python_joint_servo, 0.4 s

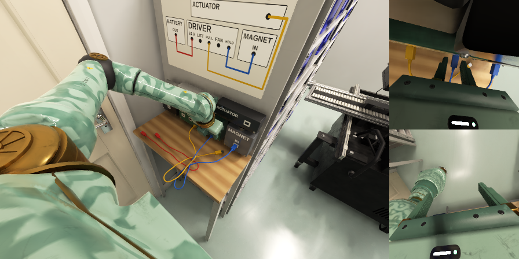R joints 25 145 -35 141 142 -61 28, 223 -412 260, 0 0 -100, 0 -100 0, 110. L joints 93 59 -111 113 76 -67 85, 491 287 79, 40 -1 -92, 0 -100 1, 30. Torso joints 391. Base. Head 41 45. Camera 109 53 551, 53 46 -71, 66 -75 0
right.servo_j([0.444, 2.531, -0.613, 2.466, 2.485, -1.071, 0.481])
right.gripper.move(0.110)
left.servo_j([1.625, 1.025, -1.943, 1.965, 1.328, -1.176, 1.476])
left.gripper.move(0.030)
torso.move(0.391)
base.move(0.000, 0.000, 0.000)
head.move(0.715, 0.786)

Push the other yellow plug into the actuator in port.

right.servo_j([0.443, 2.531, -0.613, 2.466, 2.485, -1.071, 0.481])
left.servo_j([1.676, 1.074, -1.931, 2.061, 1.366, -1.232, 1.435])
